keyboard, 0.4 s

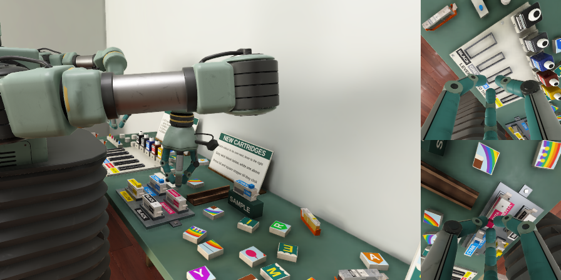R -67 312 741, -3 100 1, -82 -1 -57, 12, tips 0 -14 146, 12 7 146, -13 7 146. L -345 261 1130, 0 100 0, 83 0 55, 17, tips 0 16 147, 14 -8 147, -14 -9 146. Base. Camera 390, 1 26 97, 100 -5 0

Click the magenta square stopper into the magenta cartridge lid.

R> d5 f5 s18 x12
